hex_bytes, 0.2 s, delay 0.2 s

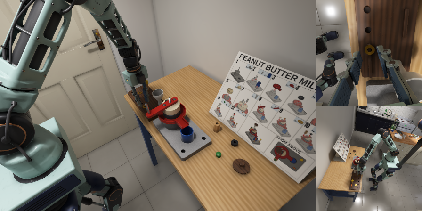R -169 566 682, 0 100 0, 74 0 67, 35. Base. Camera 640, -11 67 74, 99 16 0

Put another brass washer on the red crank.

7F98068907FF80380EBF4800800800
